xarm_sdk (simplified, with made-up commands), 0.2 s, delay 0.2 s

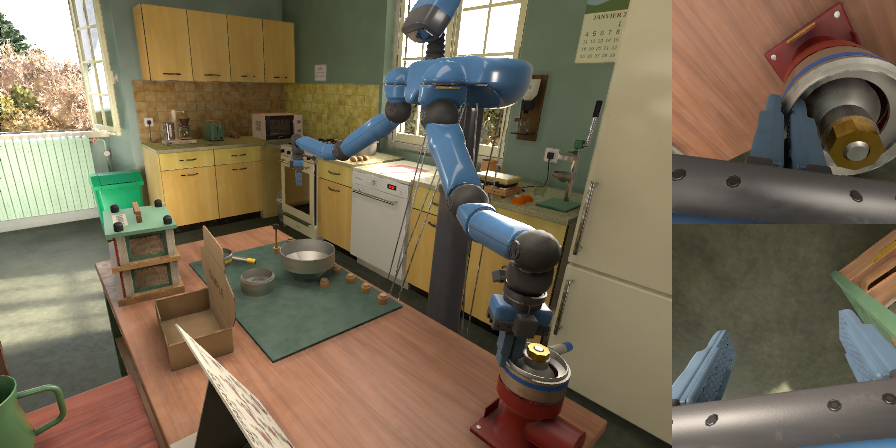R 469 -698 954, 0 0 -100, 0 100 0, 94. L 165 844 970, 5 -1 -100, -96 26 -5, 9. Base. Camera 586 1398 1453, -15 -93 -34, -99 15 2
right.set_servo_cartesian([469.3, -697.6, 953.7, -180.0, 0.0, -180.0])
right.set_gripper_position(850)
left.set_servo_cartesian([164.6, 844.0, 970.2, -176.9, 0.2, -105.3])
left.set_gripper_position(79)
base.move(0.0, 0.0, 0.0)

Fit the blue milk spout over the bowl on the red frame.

right.set_servo_cartesian([469.2, -697.7, 953.6, -180.0, 0.0, -180.0])
left.set_servo_cartesian([164.9, 843.7, 965.8, -176.9, 0.2, -105.3])
left.set_gripper_position(178)
base.move(-0.1, 0.1, 0.0)
